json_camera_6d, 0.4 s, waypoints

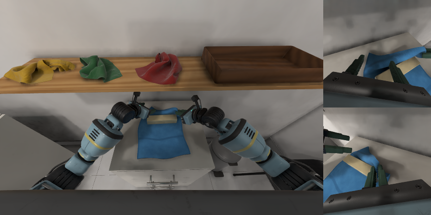R 97 28 626, -57 -7 82, 73 -51 46, 8. L -78 0 640, 39 -10 92, 84 45 -31, 72. Base. Head 0 49. Camera 1323, 0 -66 -75
{"right": {"position": [0.097, 0.028, 0.626], "rotation": [-0.389, -0.857, -0.337, 0.727, -0.511, 0.459], "gripper": 0.008}, "left": {"position": [-0.078, 0.000, 0.640], "rotation": [0.382, -0.887, -0.259, 0.838, 0.451, -0.307], "gripper": 0.072}, "base": [0.000, 0.000, 0.000], "head": [0.002, 0.851]}

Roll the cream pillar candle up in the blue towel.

{"right": {"position": [0.097, 0.028, 0.626], "rotation": [-0.389, -0.857, -0.337, 0.726, -0.511, 0.460], "gripper": 0.008}, "left": {"position": [-0.070, -0.017, 0.668], "rotation": [0.262, -0.961, -0.088, 0.926, 0.276, -0.258], "gripper": 0.072}, "base": [0.000, 0.000, 0.000], "head": [0.002, 0.849]}
